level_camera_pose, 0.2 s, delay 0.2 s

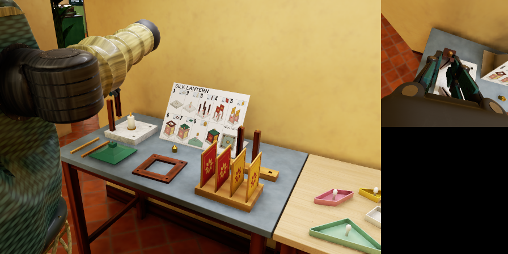R -399 495 1567, 30 80 53, 87 -1 -49, 21. Base. Camera 718, 0 41 91, 100 0 0
R400624642530580553587499451021 B500500500

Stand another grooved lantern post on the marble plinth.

R412627646530580552587500450000
